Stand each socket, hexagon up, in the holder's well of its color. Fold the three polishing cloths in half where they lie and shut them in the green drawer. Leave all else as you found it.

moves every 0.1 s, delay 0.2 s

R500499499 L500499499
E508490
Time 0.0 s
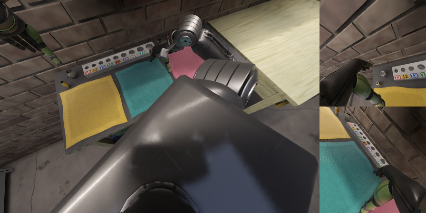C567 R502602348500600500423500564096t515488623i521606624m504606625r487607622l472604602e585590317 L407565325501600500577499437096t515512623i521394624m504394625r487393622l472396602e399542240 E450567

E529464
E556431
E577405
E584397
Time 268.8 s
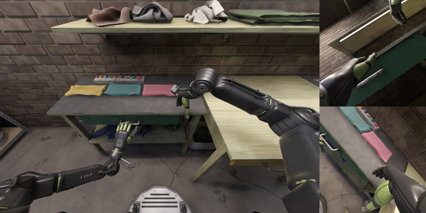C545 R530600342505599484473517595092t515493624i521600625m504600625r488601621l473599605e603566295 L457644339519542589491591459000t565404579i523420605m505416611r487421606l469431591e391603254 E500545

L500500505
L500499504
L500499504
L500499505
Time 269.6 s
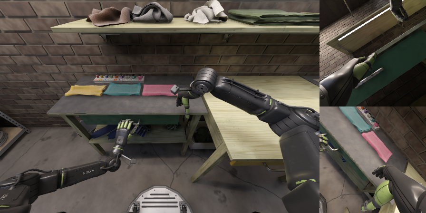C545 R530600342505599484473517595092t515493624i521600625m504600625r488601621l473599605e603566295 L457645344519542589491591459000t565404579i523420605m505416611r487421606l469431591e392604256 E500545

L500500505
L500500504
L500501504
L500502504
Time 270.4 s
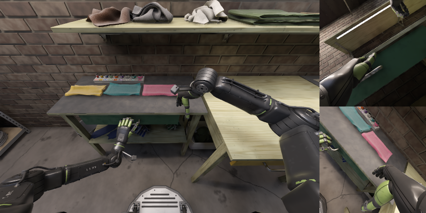C545 R530600342505599484473517595092t515493624i521600625m504600625r488601621l473599605e603566295 L457646349519542589492591459000t565404579i523420605m505416611r487421606l469431591e394605259 E500545

L500505500
L500506499
L500507499500500500500l499502500
L501507498
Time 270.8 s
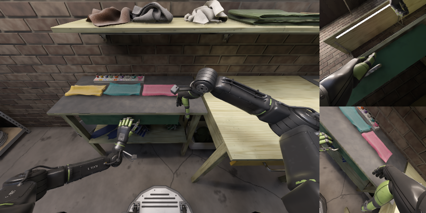C545 R530600342504599484473517595092t515493624i521600625m504600625r488601621l473599605e603566295 L457648350519542589491591459000t565404579i523420605m505416611r487421606l468429591e395606260 E500545

L501507498l500504499
L500506497l501505498
L500504497
L500504497
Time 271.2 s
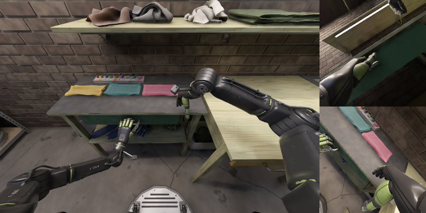C545 R530600342504599484473517595092t515493624i521600625m504600625r488601621l473599605e603566295 L457651350519543588491591458000t565404579i523420605m505416611r487421606l467430592e397607260 E500545

L500504497
L500499499500500500500
L500498498
L500499497501499500500
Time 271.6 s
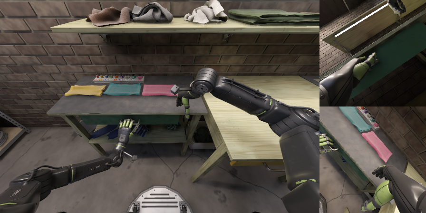C545 R530600342504599484473517595092t515493624i521600625m504600625r488601621l473599605e603566295 L457652351519543588491590458000t565404579i523420605m505416611r487421606l468431591e398607260 E500545

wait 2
Ll501501500
Li500504499m500504498r500504498
L500500496i499518487m500520486r501519486l501505496
L501502496t499500500i500506496m500507495r500506495
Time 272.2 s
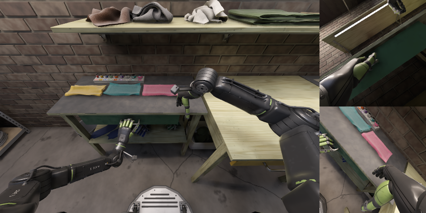C545 R530600342504599484473517595092t515493624i521600625m504600625r488601621l473599605e603566295 L457652351519543588490590458000t565404579i523420605m505416611r487421606l468432591e397607260 E500545

L501503496t498500500i500504498m500505497r500504498
Lt498499500i500504497m500504497r500503497l500503498
Lt496498500i500505497m500505496r501505497l501504498
Lt495498499i500505497m500505496r501505497
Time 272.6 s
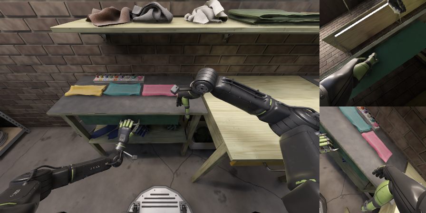C545 R530600342504599484473517595092t515493624i521600625m504600625r488601621l473599605e603566295 L456652351519543588491590458000t563404579i523428600m505427604r487431600l469435588e397607260 E500545

Lt496499499i500505497m500504496r500504497l501504498
Lt497499499
Lt496499499m500503498
L501503493t496498499m500502498r500502498
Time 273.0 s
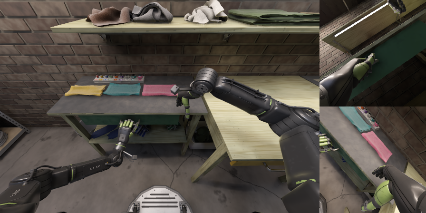C545 R530600342504599484473517595092t515493624i521600625m504600625r488601621l473599605e603566295 L456652351519543588491590458000t559402579i523432597m505434599r488438595l469437586e397607260 E500545

L501503490m500502498
L500502488500500500500m500502498r500502498
L500502486499500500500m500502498
L500502485m500502498r500502498
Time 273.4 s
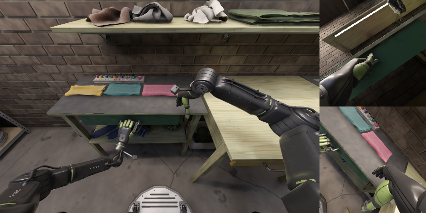C545 R530600342504599484473517595092t515493624i521600625m504600625r488601621l473599605e603566295 L457652350519543588491590458000t555400578i523433596m505437596r487441592l469438586e397607260 E500545

L500502483m500502498
L500502481500500500500m500502498l500501499
L500502479m500502498r500501498
L500502477
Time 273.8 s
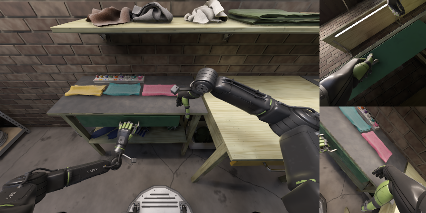C545 R530600342504599484473517595092t515493624i521600625m504600625r488601621l473599605e603566295 L456652346519545587490589456000t554400578i523433596m505439593r487443590l469439586e395606257 E500545

L500501475500500500500m500501498
L500501474i500502499m500501498r500501499
L500501473m500501498
L500501472r500501499
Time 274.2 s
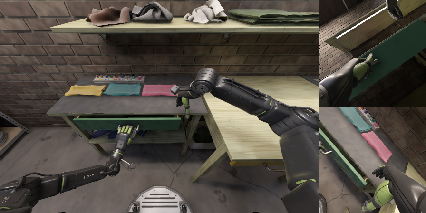C545 R530600342504599484473517595092t515493624i521600625m504600625r488601621l473599605e603566295 L457652339519546587490589455000t554400578i523433596m505441591r487444588l469438585e392606253 E500545

L500501471501500500500m500501498
L500500472r500501499
L499500473500500500500
L499500475m500501499
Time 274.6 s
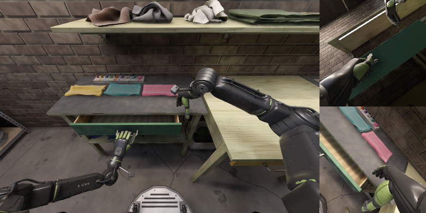C545 R530600342504599484473517595092t515493624i521600625m504600625r488601621l473599605e603566295 L457652329519547586490588454000t554400577i523433596m505442589r487445587l469438585e390605249 E500545

L500500477m500501499r501501499
L499500479501500500500
L499500481m500501499
L500500483m500501499r500501499
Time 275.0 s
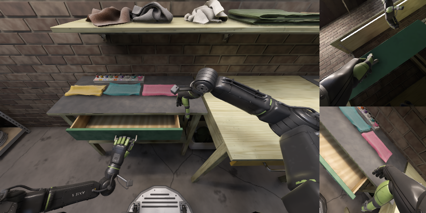C545 R530600342504599484473517595092t515493624i521600625m504600625r488601621l473599605e603566295 L457652321519548586490588453000t554400577i523433596m505443587r488446586l469439585e388604245 E500545

L500500485m500501499
L500500486500500500500
L500499488
L500499490
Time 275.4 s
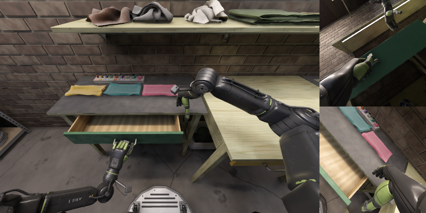C545 R530600342504599484473517595092t515493624i521600625m504600625r488601621l473599605e603566295 L457652315520548586489588453000t554400577i523433596m505444587r488446586l470439585e387603243 E500545

hold
hold
hold
L500500493
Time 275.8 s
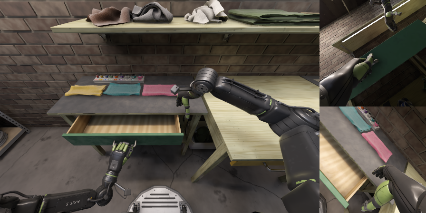C545 R530600342504599484473517595092t515493624i521600625m504600625r488601621l473599605e603566295 L457652313520549585489587452000t554400577i523433596m505445586r488446585l469439585e387603242 E500545

L500500491
L499500489
L499500489
L500500489
L500499489
